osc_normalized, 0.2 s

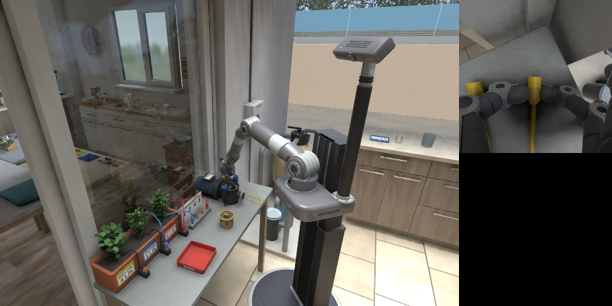R 256 -741 5, 15 -43 -89, -95 -31 -1, 10, tips 0 -19 157, 30 102 173, 0 14 159, -30 103 172. Base. Camera 695 963 1018, -25 -88 -41, -96 28 -1

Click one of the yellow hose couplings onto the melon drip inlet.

[-0.016, 0.022, 0.060, -0.005, 0.004, 0.007, 1.00, 0.000, 0.012, -0.012, 0.000, -0.030, 0.016, 0.000, -0.017, -0.016, 0.000, -0.032, 0.013, 0.000, 0.000, 0.000]
